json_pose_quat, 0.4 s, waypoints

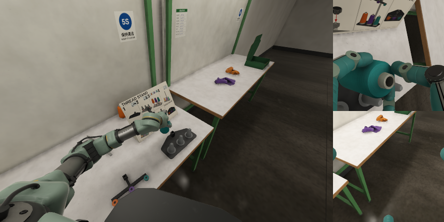R 461 -472 491, 94 -3 -34, -20 -86 -47, 142, tips 0 -82 147, 71 41 147, -71 41 147. L 633 170 191, 78 -6 -63, 62 -5 78, 35, tips 0 13 144, 30 -15 146, -26 -14 146. Base. Head 15 40. Camera 107 20 723, 73 20 -65, 26 -97 0
{"right": {"position": [0.461, -0.472, 0.491], "rotation": [0.139, -0.788, 0.227, -0.556], "gripper": 0.142, "thumb": [0.000, -0.082, 0.147], "index": [0.071, 0.041, 0.147], "middle": [-0.071, 0.041, 0.147]}, "left": {"position": [0.633, 0.170, 0.191], "rotation": [0.315, 0.663, 0.611, 0.295], "gripper": 0.035, "thumb": [0.000, 0.013, 0.144], "index": [0.030, -0.015, 0.146], "middle": [-0.026, -0.014, 0.146]}, "base": [0.000, 0.000, 0.000], "head": [0.259, 0.704]}

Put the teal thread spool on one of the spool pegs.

{"right": {"position": [0.461, -0.473, 0.491]}, "left": {"position": [0.684, 0.058, 0.200], "rotation": [0.322, 0.705, 0.573, 0.266], "gripper": 0.020, "thumb": [0.001, 0.012, 0.144], "index": [0.010, -0.011, 0.139], "middle": [-0.008, -0.011, 0.140]}}
